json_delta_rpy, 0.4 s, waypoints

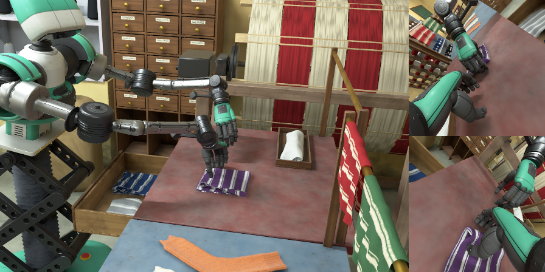R 641 21 816, 16 0 -99, 1 100 1, 54, tips 15 12 124, 21 81 125, 4 81 125, -13 82 121, -28 84 109. L 657 168 863, 19 -1 -98, -20 98 -5, 50, tips 15 -15 124, 21 -80 125, 4 -80 125, -13 -80 122, -28 -82 109. Base. Camera 831 -1334 1513, -15 91 -39, 98 18 3

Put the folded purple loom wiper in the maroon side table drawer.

{"right": {"position": {"x": -0.2, "y": -4.1, "z": -4.9}, "rotation": {"roll": -0.2, "pitch": 0.0, "yaw": 0.0}, "grip": 0.50, "thumb": {"thumb_x": -0.1, "thumb_y": 3.2, "thumb_z": 1.0}, "index": {"index_x": 0.0, "index_y": -2.0, "index_z": 0.0}, "middle": {"middle_x": 0.0, "middle_y": -2.2, "middle_z": 0.0}, "ring": {"ring_x": 0.0, "ring_y": -7.0, "ring_z": 0.0}, "little": {"little_x": 0.0, "little_y": -6.4, "little_z": 0.1}}, "left": {"position": {"x": 0.6, "y": -0.1, "z": -0.6}, "thumb": {"thumb_x": 0.1, "thumb_y": 0.2, "thumb_z": 0.0}, "index": {"index_x": 0.0, "index_y": -0.2, "index_z": 0.0}, "middle": {"middle_x": 0.0, "middle_y": -0.1, "middle_z": 0.0}, "ring": {"ring_x": 0.0, "ring_y": -0.2, "ring_z": 0.0}, "little": {"little_x": 0.0, "little_y": -0.2, "little_z": 0.0}}, "base": {"forward": 0.0, "left": 0.1, "turn_left": 0.0}}
